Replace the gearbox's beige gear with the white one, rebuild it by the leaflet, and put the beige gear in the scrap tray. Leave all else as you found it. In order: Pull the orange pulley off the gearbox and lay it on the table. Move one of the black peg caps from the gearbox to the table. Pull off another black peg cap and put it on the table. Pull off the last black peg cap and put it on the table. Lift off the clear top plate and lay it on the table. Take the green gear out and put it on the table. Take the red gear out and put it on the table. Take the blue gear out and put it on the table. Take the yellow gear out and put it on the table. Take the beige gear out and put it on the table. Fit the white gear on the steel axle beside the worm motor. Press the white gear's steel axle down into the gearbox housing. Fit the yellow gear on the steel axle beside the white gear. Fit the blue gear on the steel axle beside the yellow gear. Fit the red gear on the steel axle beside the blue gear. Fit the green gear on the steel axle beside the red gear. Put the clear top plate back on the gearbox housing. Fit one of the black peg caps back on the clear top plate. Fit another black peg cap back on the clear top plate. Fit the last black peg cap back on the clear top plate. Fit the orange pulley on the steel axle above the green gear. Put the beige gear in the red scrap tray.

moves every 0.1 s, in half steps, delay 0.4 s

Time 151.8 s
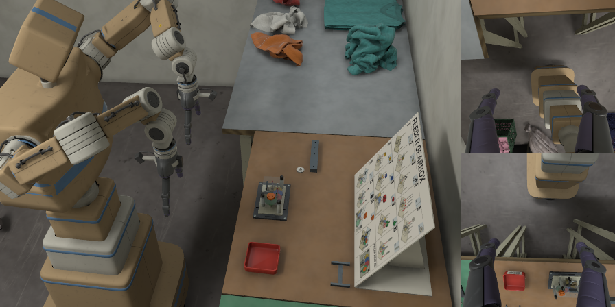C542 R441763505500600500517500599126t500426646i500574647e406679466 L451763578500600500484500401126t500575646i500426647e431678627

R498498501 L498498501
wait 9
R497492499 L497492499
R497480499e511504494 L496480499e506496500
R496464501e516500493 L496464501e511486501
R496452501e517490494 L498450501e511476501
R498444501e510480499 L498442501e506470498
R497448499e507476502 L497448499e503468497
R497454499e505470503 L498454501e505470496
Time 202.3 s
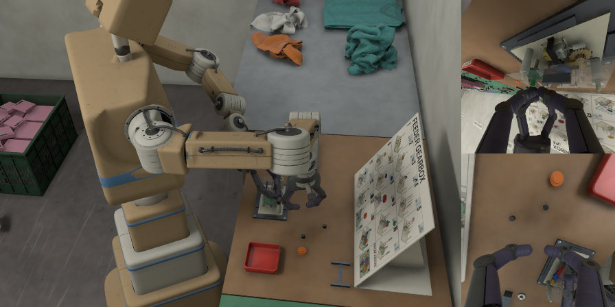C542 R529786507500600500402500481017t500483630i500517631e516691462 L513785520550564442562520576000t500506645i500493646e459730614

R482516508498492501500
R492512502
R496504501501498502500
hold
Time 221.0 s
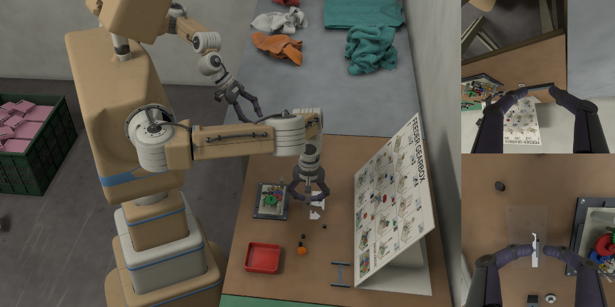C542 R537798523500600500402500519013t500485630i500515631e516697482 L501774597558576472543500590035t500526646i500475647e433713665

R412474487501578502500e501486483
R422482488501566502500e501488491
R442494490499546503500
R465508495499528503500
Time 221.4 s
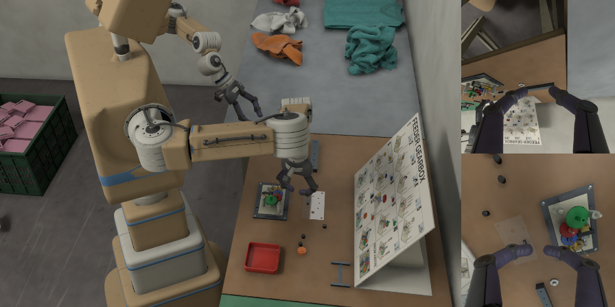C542 R526787522501600500417501555015t500484630i500516631e517692475 L501774597558576472543500590035t500526646i500475647e433713665

R482518497499516503500
R491514499501508502500
R497504499500504500500
R497498499
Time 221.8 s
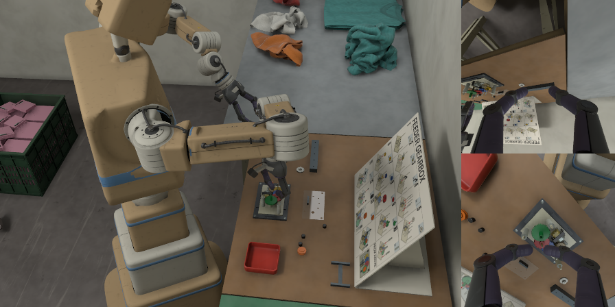C542 R511783520501600501450500586015t500484630i500516631e517691472 L501774597558576472543500590035t500526646i500475647e433713665

hold
hold
hold
hold
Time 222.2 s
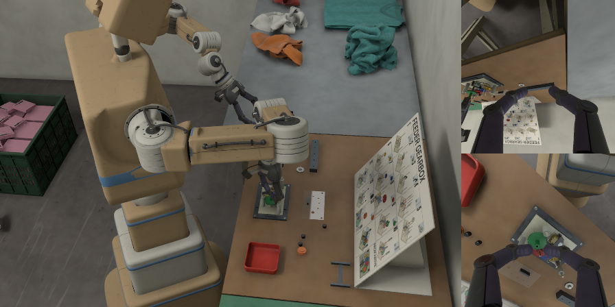C542 R509786520500600500457500590015t500484630i500516631e517693473 L501774597558576472543500590035t500526646i500475647e433713665

hold
hold
R499512498
R501524496
R501526496500498500500
R499518498
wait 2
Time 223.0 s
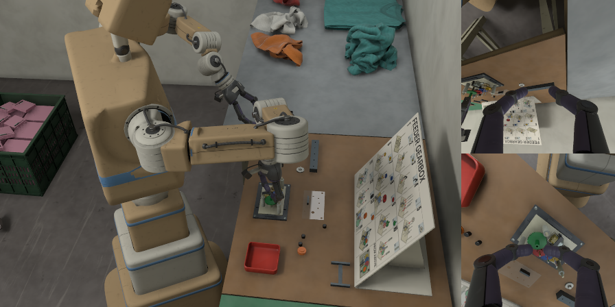C542 R509787520500600500457500590015t500484630i500516631e517694473 L501774597558576472543500590035t500526646i500475647e433713665

Rt500500501
Rt500505501i500495500
hold
Rt500504500i500495500
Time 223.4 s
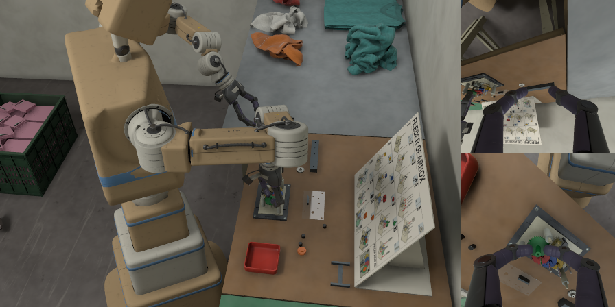C542 R509791520500600500456500590015t500484629i500516631e517697474 L501774597558576472543500590035t500526646i500475647e433713665

Rt500504500i500495500
Ri500499500
Rt500499499i500499499
Rt500501498i500495497
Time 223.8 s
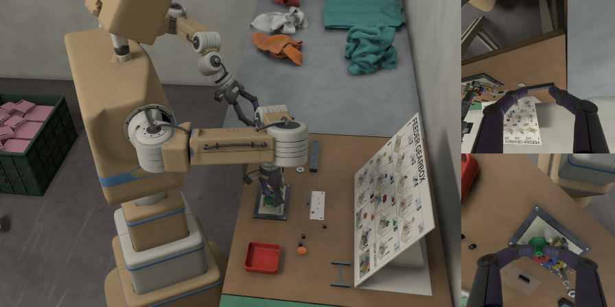C542 R509791520500600500456500590008t500488630i500512631e517696474 L501774597558576472543500590035t500526646i500475647e433713665

Rt500503497i500492495
Rt500505497i500492495
Ri500493496
Rt500503498i500495498
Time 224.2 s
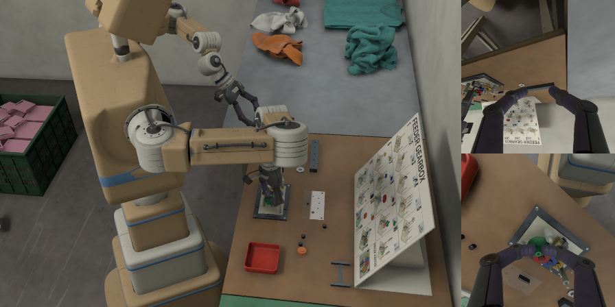C542 R509791520500600500456500590005t500489631i500511631e517696473 L501774597558576472543500590035t500526646i500475647e433713665

Rt500501499i500497499
hold
Ri500497499
hold
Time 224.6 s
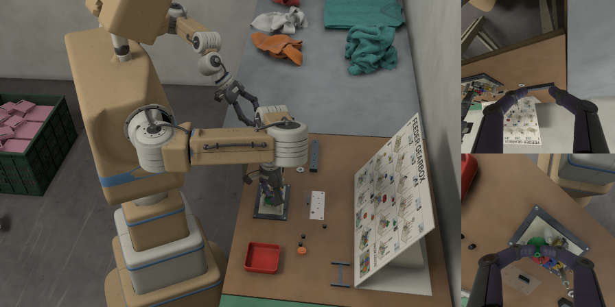C542 R509791520500600500456500590003t500489629i500509630e517697473 L501774597558576472543500590035t500526646i500475647e433713665

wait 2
R497494499
hold
R499486498
R499472498
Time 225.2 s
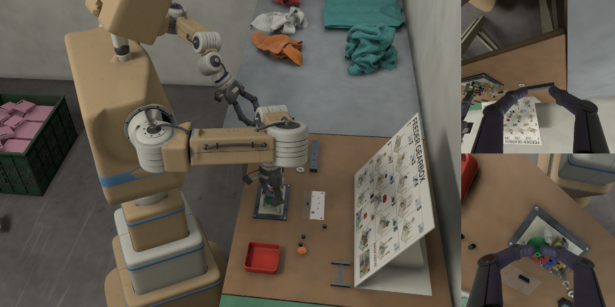C542 R509791520500600500456500590004t500489629i500509630e517697473 L501774597558576472543500590035t500526646i500475647e433713665

R497460499
R497452499500498500500e499462498
R497458490500488500500e498454494
R494474475500476500500e497460484
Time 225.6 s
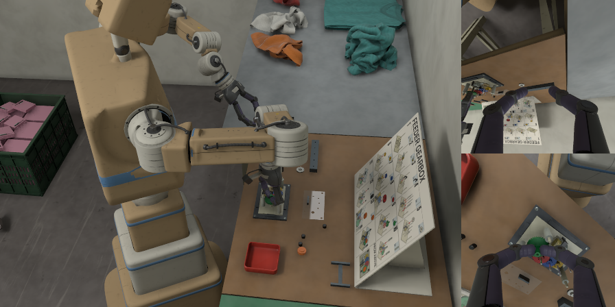C542 R509790520500600500456500590004t500489629i500509630e517696473 L501774597558576472543500590035t500526646i500475647e433713665

R489498455500454500500
R488518439500430500500
R488538432500414500500t500502499
R488552439498408501500t500503499i500496498
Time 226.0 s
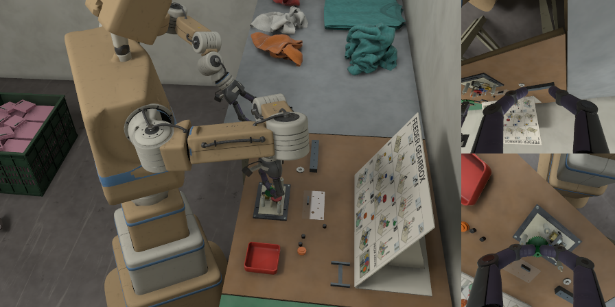C542 R509782519500600500453500589004t500489629i500509630e517689472 L501774597558576472543500590035t500526646i500475647e433713665

R489558455500418500500i500495497
R493558473500436500500t500504499i500494497
R498548486500462500500t500504498i500493496
R498536494499482498500
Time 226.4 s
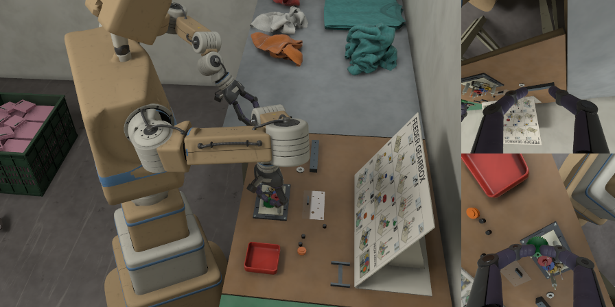C542 R508784510500600500425500566004t500489629i500509630e516688463 L501774597558576472543500590035t500526646i500475647e433713665

R498520501t500502499i500496498
Rt500499500i500500501
Rt500498500i500502500
Rt500496500i500504500
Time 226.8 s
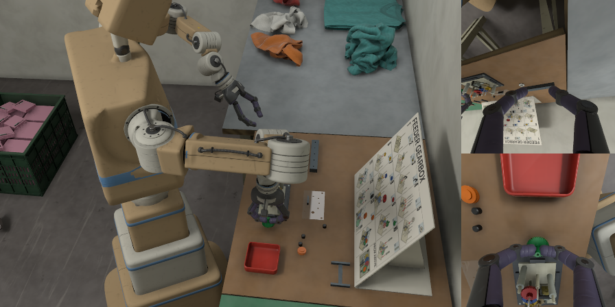C542 R506797502499600500402499518003t500489630i500509630e515696459 L501774597558576472543500590035t500526646i500475647e433713665

Ri500504499
hold
Ri500502500
hold
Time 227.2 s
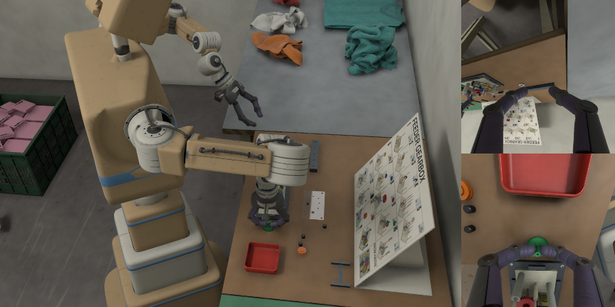C542 R506800502500600500401500516005t500488630i500510631e515698459 L501774597558576472543500590035t500526646i500475647e433713665

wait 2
R497478499
R498458501
R501446508500506500500
R505446522500512500500
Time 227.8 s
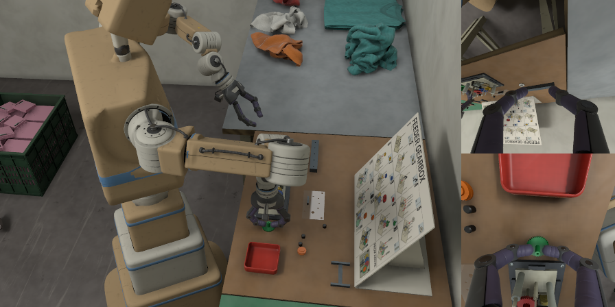C542 R506800502500600500401500516012t500485630i500514630e515698459 L501774597558576472543500590035t500526646i500475647e433713665

R512452542501520502500
R517462560501524502500
R521466571500528500500
R522470573500528500500
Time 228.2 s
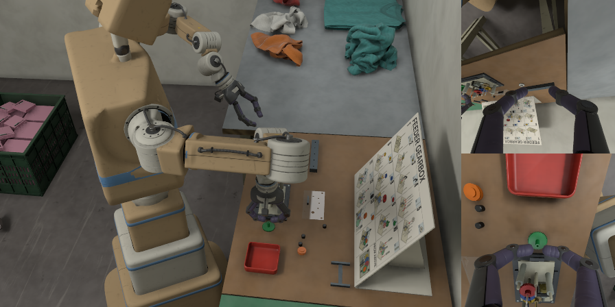C542 R507794502501600500402501517013t500485630i500514630e515694459 L501774597558576472543500590035t500526646i500475647e433713665

R518482561500522500500
R512494544500516500500
R506508525500510500500
R501516510
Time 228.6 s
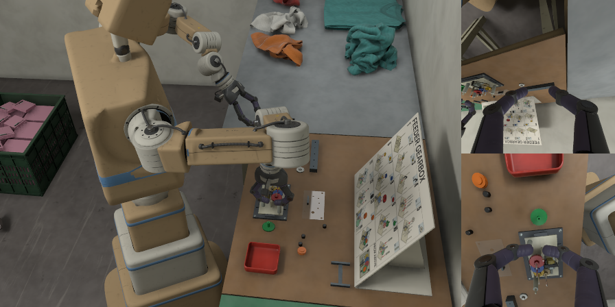C542 R510785513500600500406500533013t500485630i500514630e516689467 L501774597558576472543500590035t500526646i500475647e433713665

R498512501501502497500
hold
hold
hold
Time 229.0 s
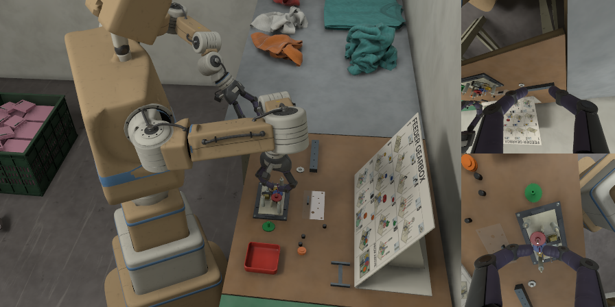C542 R513784523500600500411500545013t500485630i500514630e516689476 L501774597558576472543500590035t500526646i500475647e433713665

R499498498
hold
hold
R497498499
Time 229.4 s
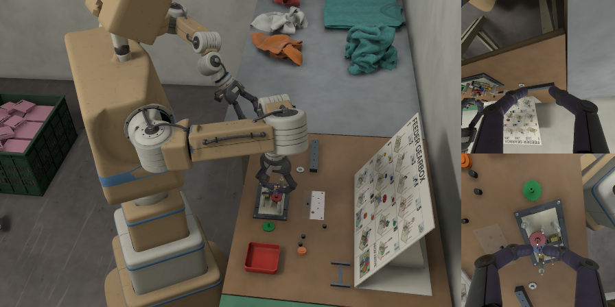C542 R513786524501600500411500546013t500485630i500514630e517690477 L501774597558576472543500590035t500526646i500475647e433713665

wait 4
R497508499
R497518499501498502500
R499524498
R499524498500498500500
R497520499
R497510499
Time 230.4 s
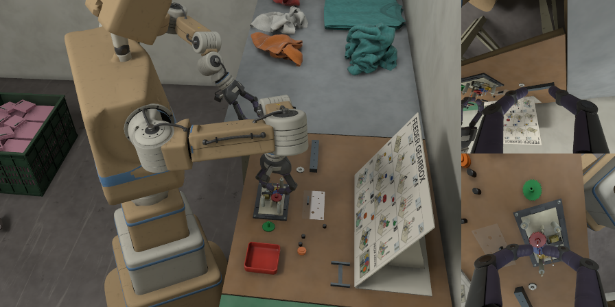C542 R513787524500600500411500546013t500485630i500514630e517691477 L501774597558576472543500590035t500526646i500475647e433713665

R499504498
hold
hold
R497496499t500506500i500495500
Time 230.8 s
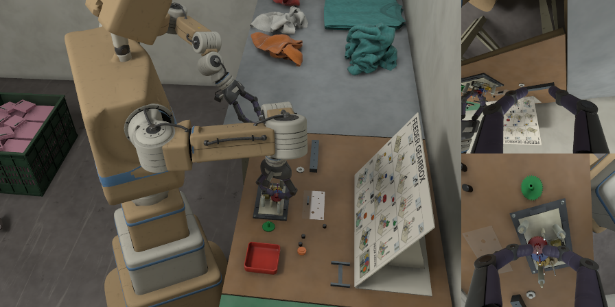C542 R513792524500600500410500544013t500485630i500514630e517695478 L501774597558576472543500590035t500526646i500475647e433713665

hold
Ri500495500
Rt500499500i500495500
Rt500501498i500497498
Rt500505496i500493495
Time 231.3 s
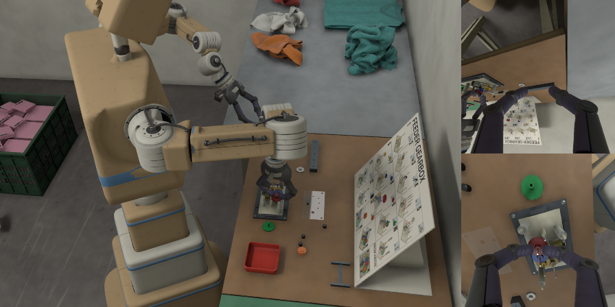C542 R514793524500600500410500544010t500486630i500513630e517695478 L501774597558576472543500590035t500526646i500475647e433713665

Rt500506496i500492494
Rt500504498i500495497
Ri500494497
Rt500506498i500492496
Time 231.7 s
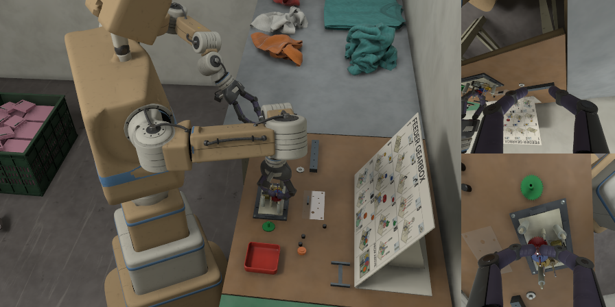C542 R513793524500600500410500544004t500488630i500509631e517695478 L501774597558576472543500590035t500526646i500475647e433713665

Rt500506497
Rt500507497i500490495
hold
R497498499t500507496i500489494
R497496499
R497492499
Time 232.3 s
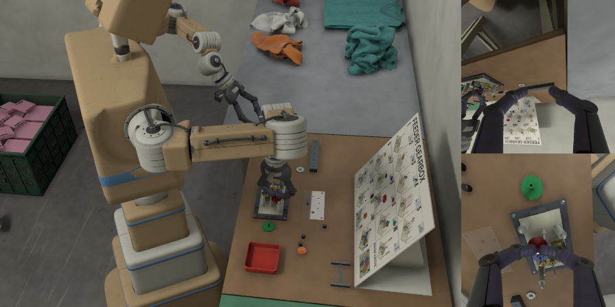C542 R514792524500600500410500544002t500490630i500509630e517695478 L501774597558576472543500590035t500526646i500475647e433713665

R499480498
R499468498
R497458499e499468498
R497458499
R497458499
R502462493498496501500
R516482472500490500500
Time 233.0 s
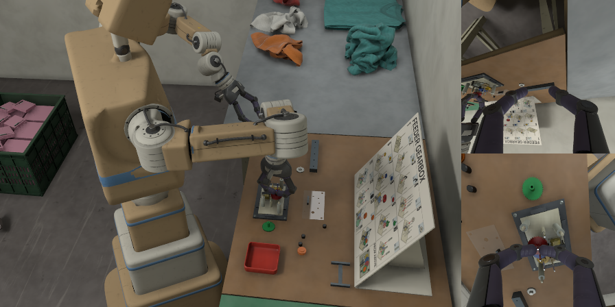C542 R514789524500600500410500544002t500490630i500509630e517693477 L501774597558576472543500590035t500526646i500475647e433713665

R533508447500486500500
R546532422500476500500
R552544414500470500500
R549548417500470500500
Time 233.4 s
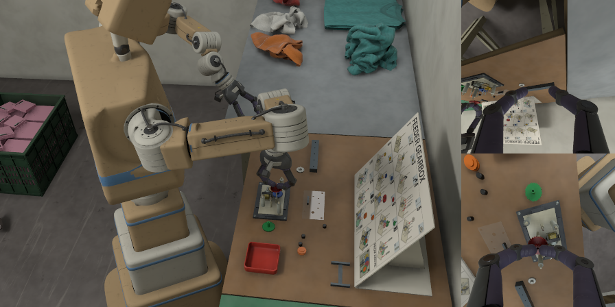C542 R514781523500600500410500544002t500490630i500509630e516687476 L501774597558576472543500590035t500526646i500475647e433713665

R538544435500476500500
R524544458499482498500
R512542479499490498500e500522500
R504536492e501516510
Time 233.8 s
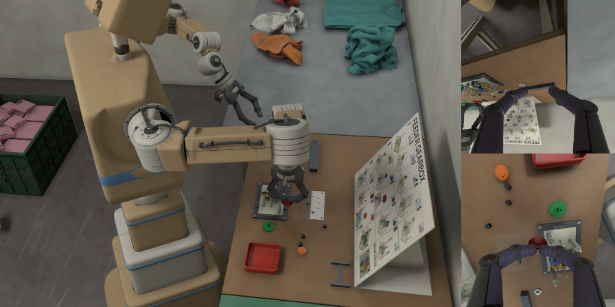C542 R522786510499600500404499529002t500490630i500509630e516689464 L501774597558576472543500590035t500526646i500475647e433713665

R499524498t500505497i500491495e501512510
R497512499t500502499i500497498e500508506
Rt500499500i500501500e501510502
Rt500497500i500503500
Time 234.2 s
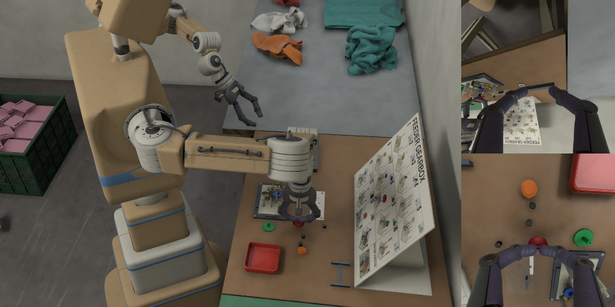C542 R528796500499600500401499516002t500490630i500509630e515694458 L501774597558576472543500590035t500526646i500475647e433713665

Rt500495500i500505500
hold
Ri500503500
Ri500502500
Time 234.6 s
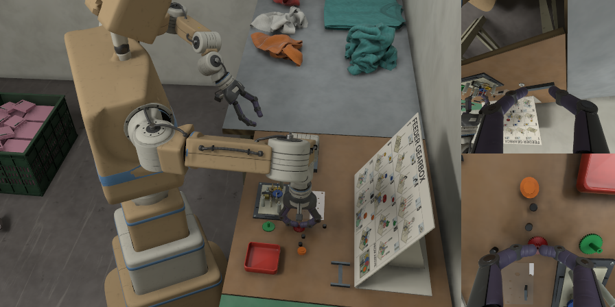C542 R528800500500600500401500516002t500490630i500509630e515696459 L501774597559576472543500590035t500526646i500475647e433713665

hold
hold
hold
R496476501
